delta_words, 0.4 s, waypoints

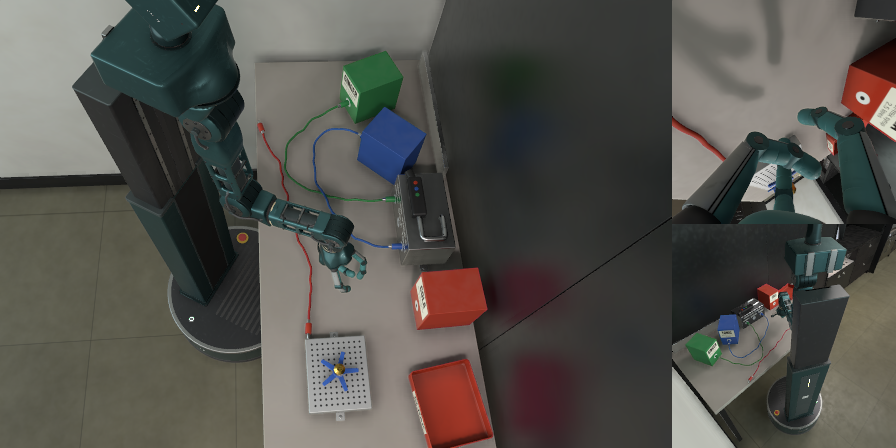R 136 1451 500, 40 85 -36, 61 -53 -59, 39, tips 0 29 106, 24 14 152, -24 14 153. Base. Camera 2377, 6 91 42, 100 -7 0

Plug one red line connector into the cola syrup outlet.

R left 58 down 6 near 53 tipaway 1 cw 25 tipleft 1 open 1i500500500m500500499 B500500500
